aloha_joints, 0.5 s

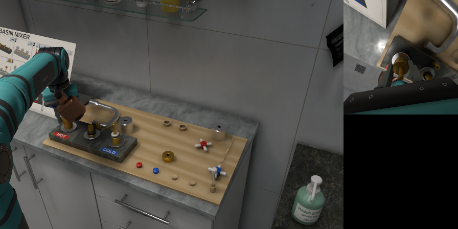R joints -14 -6 109 0 77 165, 575 133 83, 0 0 -100, 49 -87 0, 39. Base. Camera -285 -425 779, 80 17 -58, 20 -98 -1
[-0.253, -0.103, 1.897, -0.002, 1.342, 2.887, 0.35, 0.000, 0.000, 0.000]

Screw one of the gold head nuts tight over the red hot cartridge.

[-0.253, -0.101, 1.900, -0.002, 1.340, 2.897, 0.46, 0.000, 0.000, 0.000]
